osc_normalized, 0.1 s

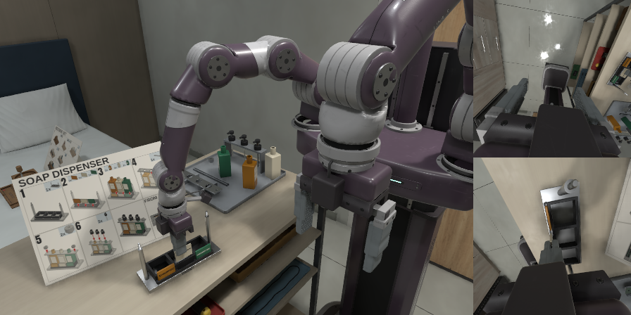R 468 -313 88, 0 0 -100, -8 -100 0, 3. L 467 122 384, 0 0 -100, 0 -100 0, 94. Base. Camera 795 290 692, -60 -66 -45, -73 69 -4

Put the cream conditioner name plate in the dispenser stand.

[-0.004, -0.001, -0.046, 0.000, 0.000, 0.000, 1.00, 0.000, 0.000, 0.000, 0.000, 0.000, 0.000, -1.00, 0.000, 0.000, 0.000]
